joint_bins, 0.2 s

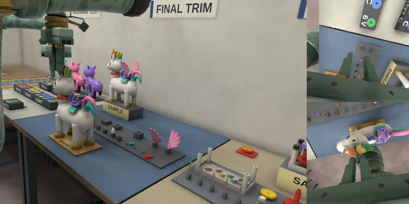R joints 103 4 -89 105 -119 111 67, 351 50 247, -1 -1 -100, -5 -100 1, 12. L joints 88 55 -83 102 120 -110 -11, 482 289 181, 0 0 -100, 100 -7 0, 25. Torso joints 339. Base. Camera -50 -652 355, 77 59 -25, 62 -78 8

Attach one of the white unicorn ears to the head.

127 129 128 129 127 127 129 1 128 128 128 128 128 128 128 59 128 128 128 128
